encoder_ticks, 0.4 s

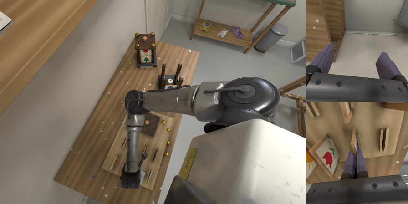R joints 53 -2 -117 100 48 -76 18, 214 94 90, 0 0 -100, -99 -13 0, 4. L joints 77 101 -104 122 77 -66 24, 279 518 287, 0 0 -100, 0 100 0, 94. Torso joints 619. Base. Head -62 68. Camera 186 -50 862, 17 -33 -93, -89 -46 0
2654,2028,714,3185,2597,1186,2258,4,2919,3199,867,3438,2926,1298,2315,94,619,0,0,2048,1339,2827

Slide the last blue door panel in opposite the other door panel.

2717,2057,773,3309,2649,1100,2334,0,2920,3199,868,3439,2927,1295,2315,94,617,0,0,2048,1339,2827
